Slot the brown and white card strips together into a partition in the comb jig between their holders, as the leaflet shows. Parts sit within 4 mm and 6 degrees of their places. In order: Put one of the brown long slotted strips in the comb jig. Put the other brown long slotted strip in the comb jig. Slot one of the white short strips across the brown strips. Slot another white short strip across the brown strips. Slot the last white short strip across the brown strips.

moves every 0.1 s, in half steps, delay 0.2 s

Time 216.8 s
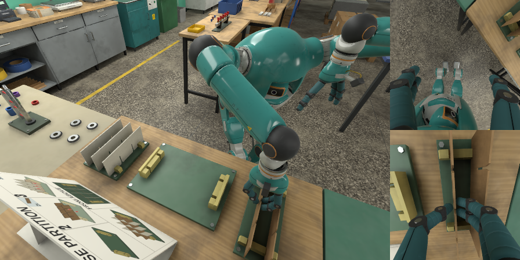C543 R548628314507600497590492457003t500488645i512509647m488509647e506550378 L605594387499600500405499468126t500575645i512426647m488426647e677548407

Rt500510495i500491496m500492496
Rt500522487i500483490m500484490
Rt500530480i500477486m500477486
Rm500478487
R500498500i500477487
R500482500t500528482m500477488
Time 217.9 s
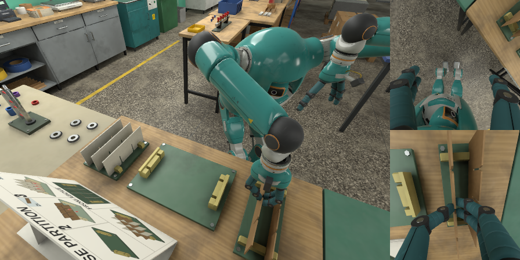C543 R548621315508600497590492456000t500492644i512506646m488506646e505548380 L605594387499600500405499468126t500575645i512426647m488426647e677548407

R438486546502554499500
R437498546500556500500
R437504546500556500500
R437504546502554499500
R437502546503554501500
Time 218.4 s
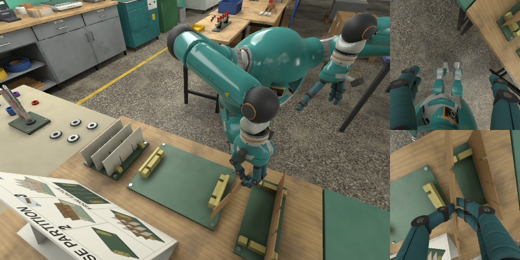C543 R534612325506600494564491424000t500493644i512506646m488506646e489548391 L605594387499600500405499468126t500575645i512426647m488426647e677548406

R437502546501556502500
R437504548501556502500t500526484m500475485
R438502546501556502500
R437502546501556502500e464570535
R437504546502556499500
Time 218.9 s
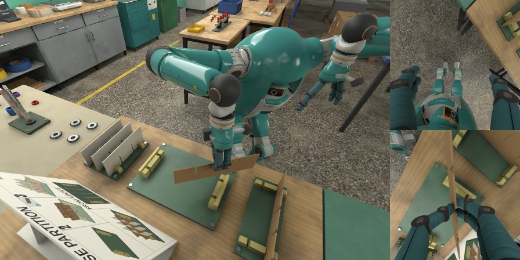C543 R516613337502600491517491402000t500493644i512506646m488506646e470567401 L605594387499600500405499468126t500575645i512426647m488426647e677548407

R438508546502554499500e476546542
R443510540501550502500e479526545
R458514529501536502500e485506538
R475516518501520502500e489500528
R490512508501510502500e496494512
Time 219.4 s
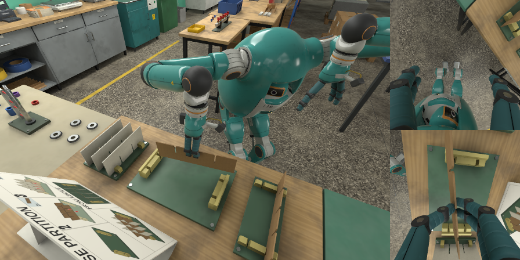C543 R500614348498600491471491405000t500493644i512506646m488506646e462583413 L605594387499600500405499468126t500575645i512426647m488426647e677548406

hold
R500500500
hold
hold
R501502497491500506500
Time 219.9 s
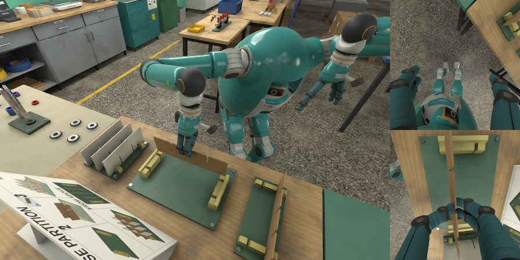C543 R495617352496600492457491410000t500493644i512506646m488506646e460583417 L605594387499600500405499468126t500575645i512426647m488426647e677548407

R501502497482502509500
R500502500484502504500t500525485i500475485
R496506501492502497500
R496512501496500495500
R496516501498500494500
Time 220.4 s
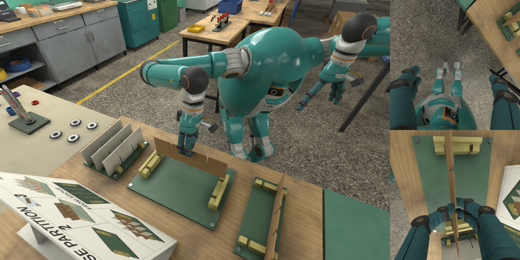C543 R495618351493598483457481412000t500493644i512506646m488506646e459585419 L605594387499600500405499468126t500575645i512426647m488426647e677548407

R495516504
R491514506500500500500
R494514502501500504500
R500518500503500507500
R504524499
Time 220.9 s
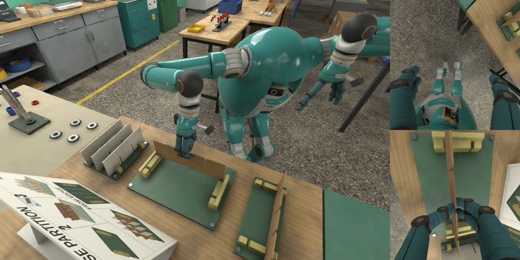C543 R494621352496598481456481412000t500493644i512506646m488506646e458589423 L605594387499600500405499468126t500575645i512426647m488426647e677548407

R504526499501500504500
R504522499
R504518499501500502500
Rt500525486m500474484
hold
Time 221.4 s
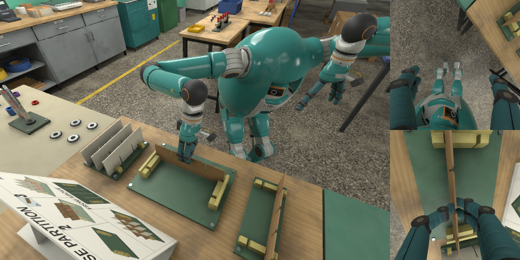C543 R495627352491598483457481412000t500493644i512506646m488506646e458588422 L605594387499600500405499468126t500575645i512426647m488426647e677548407

hold
R500502500t500513494i500487494m500486493
Rt500500499i500499500m500499500
Rt500499500i500501500m500501500
Rt500497500i500502500m500503500
Rt500497500i500503499m500503499
Rt500492500i500509499m500509499
Rt500491501m500508500
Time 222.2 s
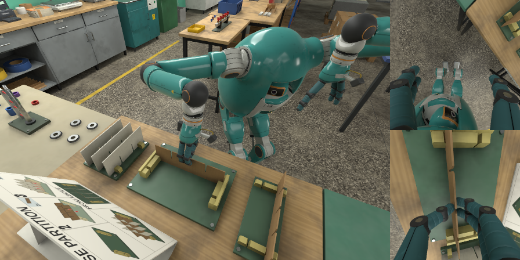C543 R495628352491598483457481412000t500491644i512508647m488508647e459588422 L605594387499600500405499468126t500575645i512426647m488426647e677548407

Rt500495501i500507500m500506500
hold
hold
hold
hold
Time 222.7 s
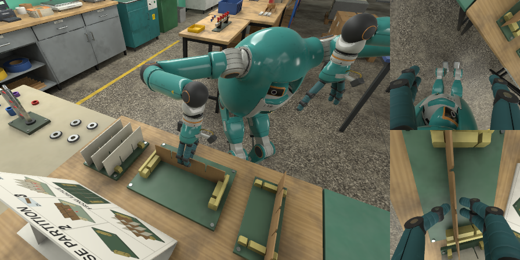C543 R495628352491598483457481412017t500482645i512516646m488516646e459588422 L605594387499600500405499468126t500575645i512426647m488426647e677548407

R500480500
R501456497500498500500
R513436490502492499500
R527430481502482499500
R549452466502464499500
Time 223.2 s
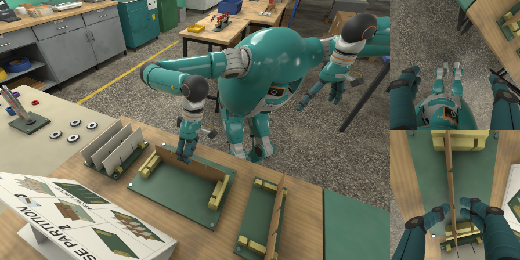C543 R495622351491598483458481411017t500483645i512517646m488516646e459587421 L605594387499600500405499468126t500575645i512426647m488426647e677548407

R568484454504452499500
R575502449504446499500
R575508449504444499500
R576508449502444499500
R576508447502444499500
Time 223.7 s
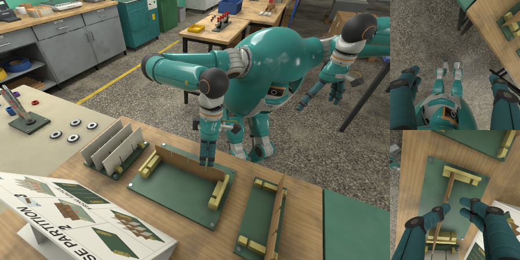C543 R510614342498599484490484402017t500483645i512517646m488516646e465574408 L605594387499600500405499468126t500575645i512426647m488426647e677548407

R576508447504444499500
R576508449502446499500e574440447
R576510449503446501500e579456445
R576510447503444501500
R578506446502444499500
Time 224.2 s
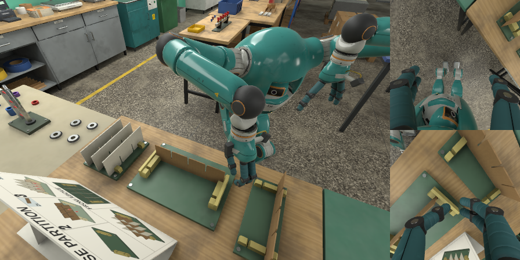C543 R531616328505599489541487410017t500483645i512517646m488516646e482554394 L605594387499600500405499468126t500575645i512426647m488426647e677548406

R576506447503446501500
R569508451501450502500
R561506459501454502500
R546504469501466502500e554518473
R531504479498478501500e528524478
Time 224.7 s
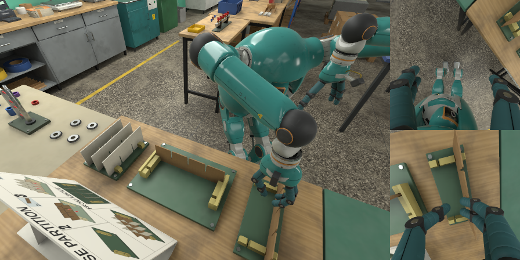C543 R554618313508600496583491445017t500483645i512517646m488516646e507549379 L605594387499600500405499468126t500575645i512426647m488426647e677548407

R513502490e506518489
R503500497500496500500
hold
hold
R500512500
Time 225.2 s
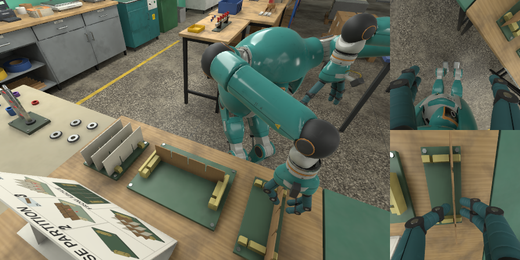C543 R559619309508600498590492458017t500483645i512517646m488516646e515554374 L605594387499600500405499468126t500575645i512426647m488426647e677548406

R498524501
R498532501
R500534500t500503500i500497500m500497500
R501530502t500504500i500496500m500496500
R500522500m500496500e496514495
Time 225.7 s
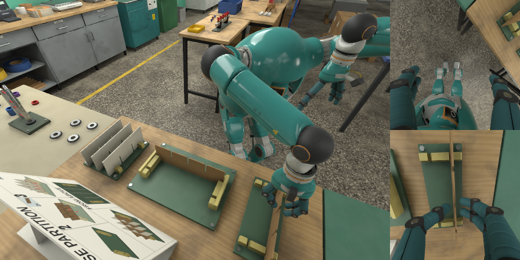C543 R559624309508600497590492458017t500483645i512517646m488516646e515555373 L605594387499600500405499468126t500575645i512426647m488426647e677548407

R500514500t500504500i500496500m500496500
Rt500504500i500496500m500496500
Ri500496500m500496500
Rt500504500i500496500m500496500
Rt500504500i500496500m500496500
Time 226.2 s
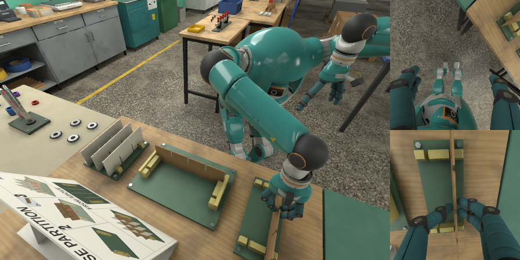C543 R559629309508600497590492458005t500489645i512511646m488511646e514557372 L605594387499600500405499468126t500575645i512426647m488426647e677548407

Ri500496500m500495500
Rt500499500i500499500m500499500
Rt500511494i500492496m500491496
R500498500t500523487i500483491m500483491
R500482500t500530480i500477487m500477486
R498462501t500528481i500478488
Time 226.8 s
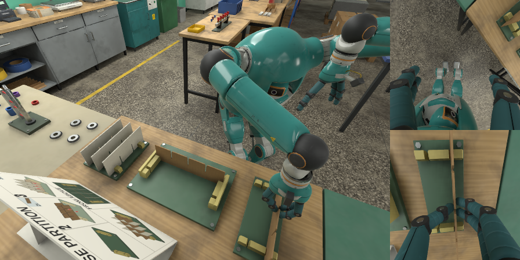C543 R559628309508600497590492458000t500491645i512508646m488507647e514557372 L605594387499600500405499468126t500575645i512426647m488426647e677548407

R493440503500504500500t500528482m500477487
R481428507500512500500t500527482
R453444518500530500500
R426470529500548500500
R412488534499556498500
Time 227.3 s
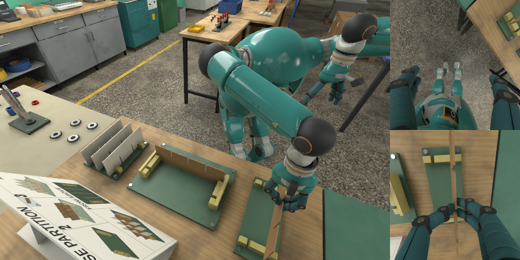C543 R557616310508600497588492454000t500494644i512507646m488507646e512553375 L605594387499600500405499468126t500575645i512426647m488426647e677548407

R412498534499556498500
R412504534499556498500
R412504534499556498500
R411502535500556500500
R411502537500558500500
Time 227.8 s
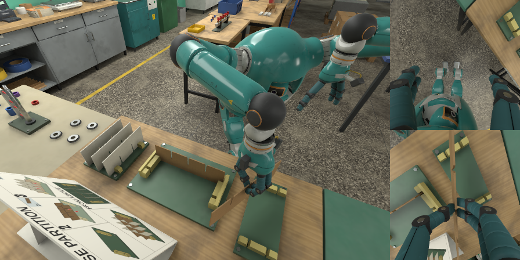C543 R535613319506599492555490417000t500493644i512507646m488507646e491552386 L605594387499600500405499468126t500575645i512426647m488426647e677548407

R413502536498558501500
R412504534498556501500
R414504534498556501500
R414502534499556503500
R418506532501554502500e467538541
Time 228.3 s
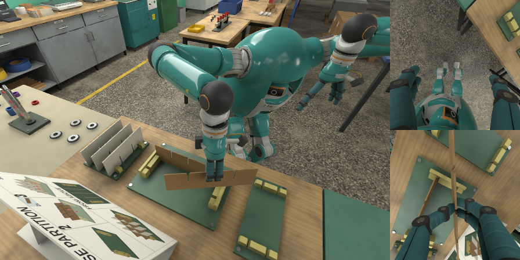C543 R510613328501599488505488401000t500494644i512507646m488507646e473563400 L605594387499600500405499468126t500575645i512426647m488426647e677548407

R426512529500548500500e474526538
R448516520501534502500e482518531
R470518512501520502500
R487512505
hold
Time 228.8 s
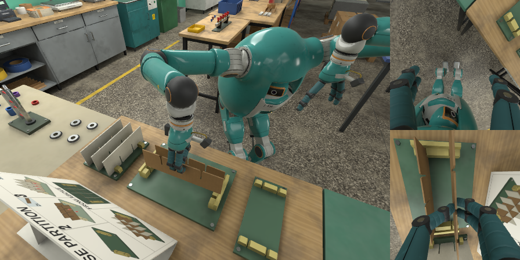C543 R489616336496599488460487409000t500494644i512507646m488507646e464572411 L605594387499600500405499468126t500575645i512426647m488426647e677548406

hold
hold
R502506499499498496500
R502512499499496492500
R500516500499498492500t500526483i500477487
R497518503498500494500
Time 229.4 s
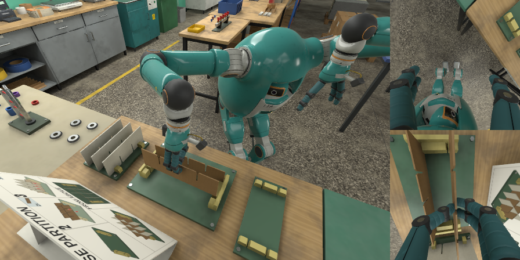C543 R488618337496599488457487410000t500494644i512507646m488507646e463573412 L605594387499600500405499468126t500575645i512426647m488426647e677548407

R493516505
R491512504500500500500
R494514502503500503500
R500520500505500507500
R502526499
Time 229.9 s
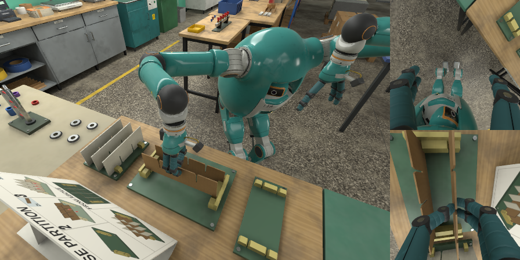C543 R487622337500599487458488410000t500493644i512507646m488507646e462576415 L605594387499600500405499468126t500575645i512426647m488426647e677548407

R502526499501500504500
R502522499
R502518499501500502500
R502512499
hold
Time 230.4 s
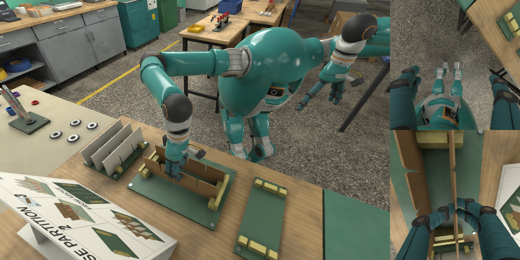C543 R488627337497599489458489410000t500493644i512507646m488507646e463575413 L605594387499600500405499468126t500575645i512426647m488426647e677548406

R500502500
hold
Rt500520488i500482491m500482490
Rt500507497i500494498m500494498
Rt500499500i500501500m500501500
Rt500498500i500502500m500502500
Rt500497500i500503500m500503500
Rt500496500i500504500m500504500
Rt500492500i500507500m500508500
Rt500493501m500506500
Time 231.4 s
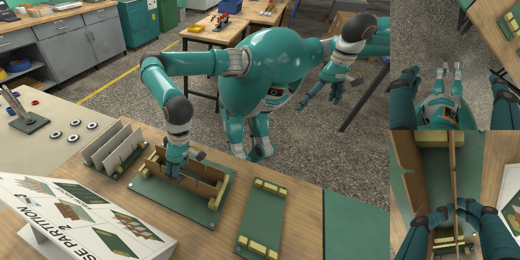C543 R488629337496599489458489410001t500491644i512509646m488509646e463574413 L605594387499600500405499468126t500575645i512426647m488426647e677548406

hold
hold
hold
hold
R500476500
R498452501500498500500
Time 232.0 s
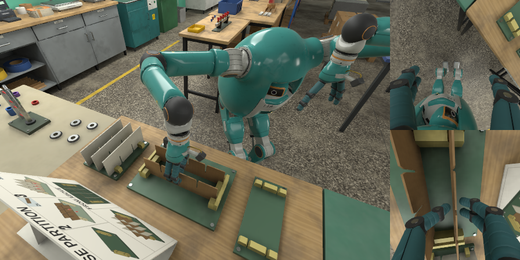C543 R488629337496599489458489410016t500483645i512516646m488516646e463574413 L605594387499600500405499468126t500575645i512426647m488426647e677548407

R485434510500486500500
R467432519500470500500
R448458531502456499500
R434490541503446501500
R431504542503440501500e482528548
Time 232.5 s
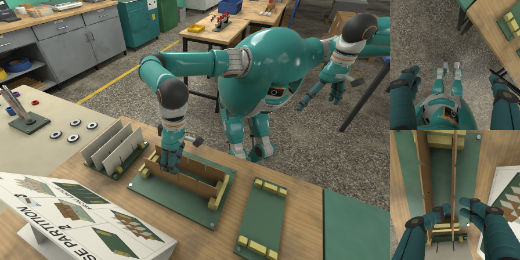C543 R484616339498599489469488406016t500483645i512516646m488516646e462576414 L605594387499600500405499468126t500575645i512426647m488426647e677548406

R431506542503438501500e486522542
R431508544503440501500e488510546
R429508545501440502500e489492549
R429506543501438502500e492486546
R431508542501438502500e494486535
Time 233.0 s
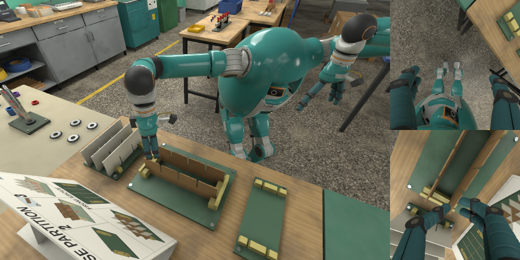C543 R466616350503599491523490403016t500483645i512516646m488516646e457583426 L605594387499600500405499468126t500575645i512426647m488426647e677548407

R432506542503440501500e497486536
R432506542503440501500e498488529
R434508541501442502500e499484524
R441506536501448502500e500484522
R455504528501460502500
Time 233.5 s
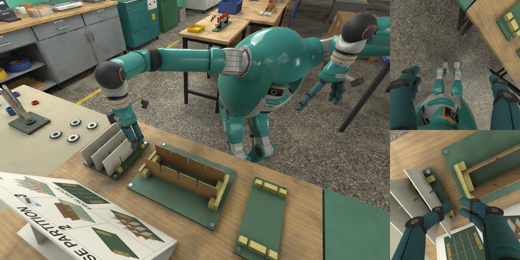C543 R447618362507600494572491431016t500483645i512516646m488516646e456579437 L605594387499600500405499468126t500575645i512426647m488426647e677548406

R471504518501474502500
R486502508501488502500
hold
hold
R500512496
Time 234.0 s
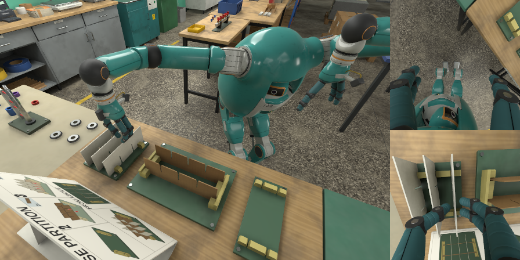C543 R436619369508600497590491457016t500483645i512516646m488516646e456578440 L605594387499600500405499468126t500575645i512426647m488426647e677548407

R499524492500498500500
R499532492
R498532494t500504500i500497500m500497500
R499530498i500496500m500496500
R500524500t500504500m500496500
